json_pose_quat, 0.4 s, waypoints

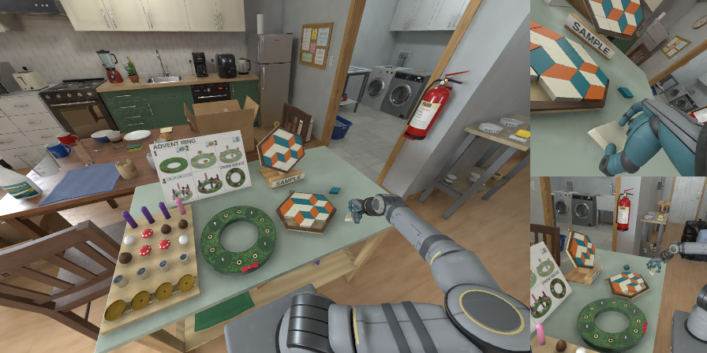R 317 -390 858, 1 0 -100, 91 -42 1, 21, tips 14 16 91, 14 62 92, 6 37 55. Base. Camera 18 125 1450, 72 -29 -63, -38 -93 0
{"arm": {"position": [0.317, -0.390, 0.858], "rotation": [0.001, 0.842, 0.540, 0.004], "gripper": 0.021, "thumb": [0.014, 0.016, 0.091], "index": [0.014, 0.062, 0.092], "middle": [0.006, 0.037, 0.055]}, "base": [0.000, 0.000, 0.000]}

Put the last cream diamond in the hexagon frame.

{"arm": {"position": [0.343, -0.280, 0.857], "rotation": [-0.004, 0.864, 0.504, 0.014], "gripper": 0.006, "thumb": [0.013, 0.019, 0.090], "index": [0.015, 0.057, 0.090]}}
